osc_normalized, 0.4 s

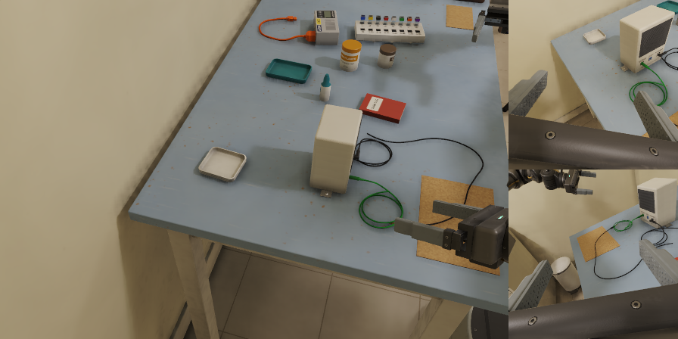R 382 -303 1027, 26 95 -19, 95 -28 -12, 110. L 561 242 1016, 82 -42 -40, -56 -74 -38, 110. Base. Camera 702 702 1559, 18 -66 -73, -97 -24 -2

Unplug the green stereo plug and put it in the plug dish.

[-0.003, -0.004, -0.002, 0.000, 0.000, 0.000, -1.00, 0.002, -0.003, 0.002, 0.000, 0.000, 0.000, -1.00, 0.480, -0.025, -0.174]
